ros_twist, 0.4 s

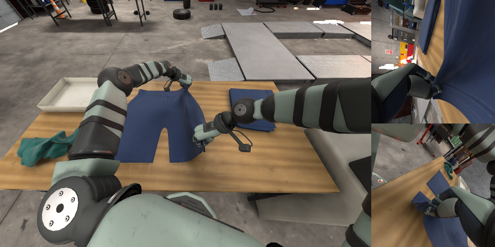R 338 41 939, -1 0 -100, -33 94 1, 0, tips 13 32 106, 18 44 106, 5 44 107, -11 39 103. L 712 236 861, 41 11 -90, -32 95 -4, 1, tips 13 -29 105, 18 -43 106, 3 -41 107, -10 -38 103. Base. Head 20 55. Camera 123 26 1373, 54 20 -82, 34 -94 0

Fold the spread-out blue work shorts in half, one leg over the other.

right_twist: {linear: {x: -0.033, y: 0.101, z: 0.075}, angular: {x: 0.00, y: 0.00, z: 0.00}}
right_gripper: {position: 0.000}
right_thumb: {thumb_x: 0.000, thumb_y: 0.000, thumb_z: 0.000}
right_index: {index_x: 0.000, index_y: 0.000, index_z: 0.000}
right_middle: {middle_x: 0.000, middle_y: 0.000, middle_z: 0.000}
right_ring: {ring_x: 0.000, ring_y: 0.000, ring_z: 0.000}
left_twist: {linear: {x: -0.009, y: 0.025, z: 0.035}, angular: {x: 0.00, y: 0.00, z: 0.00}}
left_gripper: {position: 0.000}
left_thumb: {thumb_x: 0.000, thumb_y: 0.000, thumb_z: 0.000}
left_index: {index_x: 0.000, index_y: 0.000, index_z: 0.000}
left_middle: {middle_x: 0.000, middle_y: 0.000, middle_z: 0.000}
left_ring: {ring_x: 0.000, ring_y: 0.000, ring_z: 0.000}
cmd_vel: {linear: {x: 0.000, y: 0.000}, angular: {z: 0.000}}
head: {pan: 0.00, tilt: 0.00}
